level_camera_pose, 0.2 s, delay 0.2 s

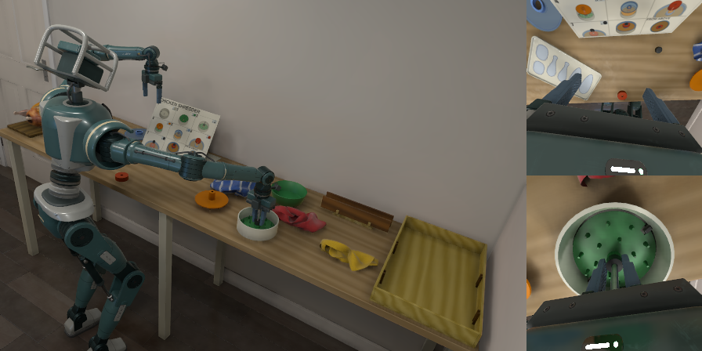R 93 899 1330, 0 100 0, 83 0 -56, 27. L -467 604 1851, 0 100 0, 71 0 -70, 110. Base. Camera 941, 6 46 89, 99 -13 0
R523725583500600500583500444027 L383651713500600500571500430110 B500500500

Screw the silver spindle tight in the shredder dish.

R523727582499600500567501426000 L384651713500600500571500430110
